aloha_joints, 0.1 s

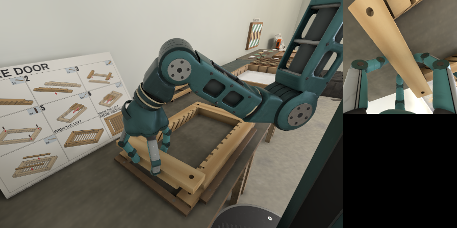R joints -19 6 116 -11 -84 -163, 442 102 65, -2 2 -100, -100 1 2, 59, tips 0 -35 152, 38 22 153, -30 17 151. Torso joints 710. Base. Camera 337 394 357, 15 -86 -48, -99 -16 -2
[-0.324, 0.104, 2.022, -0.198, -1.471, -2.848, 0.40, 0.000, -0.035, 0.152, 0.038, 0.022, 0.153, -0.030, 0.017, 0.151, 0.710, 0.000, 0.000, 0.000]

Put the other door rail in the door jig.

[-0.319, 0.108, 1.986, -0.196, -1.459, -2.840, 0.30, 0.000, -0.031, 0.150, 0.022, 0.013, 0.149, -0.023, 0.013, 0.150, 0.710, 0.000, 0.000, 0.000]
